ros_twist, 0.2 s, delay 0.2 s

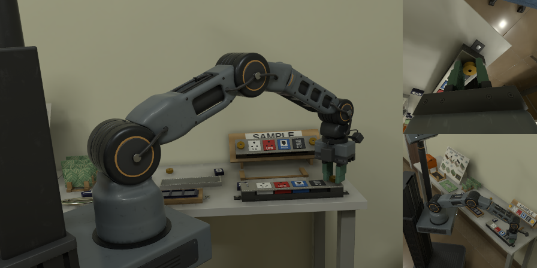R 655 -112 52, 0 0 -100, 2 -100 0, 25. Base. Camera -324 -649 458, 65 72 -24, 73 -68 -6

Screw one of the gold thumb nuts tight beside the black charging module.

twist: {linear: {x: 0.000, y: 0.000, z: 0.000}, angular: {x: 0.00, y: 0.00, z: 0.63}}
gripper: {position: 0.035}
cmd_vel: {linear: {x: 0.000, y: 0.000}, angular: {z: 0.00}}
